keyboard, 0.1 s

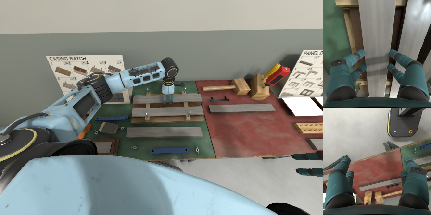R 439 328 6, 0 100 0, -96 0 27, 112, tips 19 -66 131, 19 66 131, -19 66 131, -19 -66 131. L 34 531 399, 0 100 0, 3 0 -100, 48, tips 19 32 130, 19 -32 131, -19 -32 131, -19 32 131. Base. Head 16 58. Camera 618, 0 85 53, 100 0 0

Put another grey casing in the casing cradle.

L> a1 f5 x15 thumb 0 8 4 index 0 -9 8 middle 0 -9 7 ring 0 10 8
